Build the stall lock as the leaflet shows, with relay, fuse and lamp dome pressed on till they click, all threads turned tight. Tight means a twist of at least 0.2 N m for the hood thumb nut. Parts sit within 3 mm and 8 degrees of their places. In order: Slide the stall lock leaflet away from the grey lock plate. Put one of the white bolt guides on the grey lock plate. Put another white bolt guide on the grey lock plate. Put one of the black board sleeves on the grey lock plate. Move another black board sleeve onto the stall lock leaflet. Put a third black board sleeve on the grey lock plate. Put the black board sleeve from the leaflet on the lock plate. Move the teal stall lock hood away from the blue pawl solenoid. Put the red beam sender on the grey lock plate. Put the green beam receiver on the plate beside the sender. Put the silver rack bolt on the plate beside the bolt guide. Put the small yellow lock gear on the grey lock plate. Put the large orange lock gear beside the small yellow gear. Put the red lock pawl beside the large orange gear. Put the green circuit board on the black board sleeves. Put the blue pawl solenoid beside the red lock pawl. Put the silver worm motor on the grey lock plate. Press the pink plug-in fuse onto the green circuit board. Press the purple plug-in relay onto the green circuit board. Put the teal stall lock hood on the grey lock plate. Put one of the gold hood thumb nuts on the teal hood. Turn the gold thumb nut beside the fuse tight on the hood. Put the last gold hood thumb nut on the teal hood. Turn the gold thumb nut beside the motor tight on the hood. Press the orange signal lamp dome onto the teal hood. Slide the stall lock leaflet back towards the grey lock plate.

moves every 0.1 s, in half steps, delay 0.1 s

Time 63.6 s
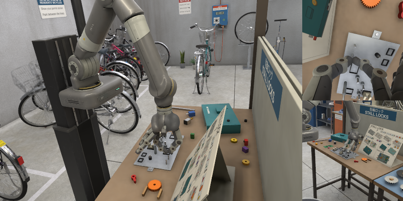C521 R505630444500600500402500517000t500488676i530620661m500508678r470617663e468475476

R500474500t500480500i500505496m500521500r500507494
R500470500m500518500
R500482500
hold
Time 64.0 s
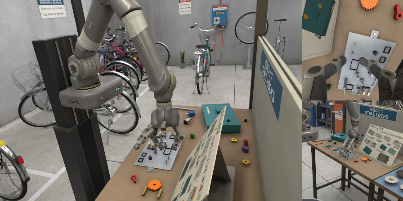C521 R505625444500600500402500517031t500472676i530624658m500526678r470623658e466472478

hold
hold
R502484506500492500500m500499500
R507472515500476500500
